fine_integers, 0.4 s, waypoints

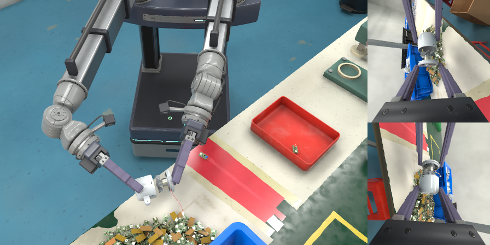R 888 -59 91, 47 80 -36, 42 16 89, 51. L 860 26 90, 89 -28 -37, -42 -16 -89, 52. Camera 1265 63 803, -63 -3 -78, -5 100 0
88826,-5930,9093,9944,22791,16843,5102,86005,2564,8958,-15648,15970,-13336,5209

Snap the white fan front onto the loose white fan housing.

88473,-5256,9136,9922,22804,16832,4116,86282,1856,8956,-15663,15971,-13337,4611
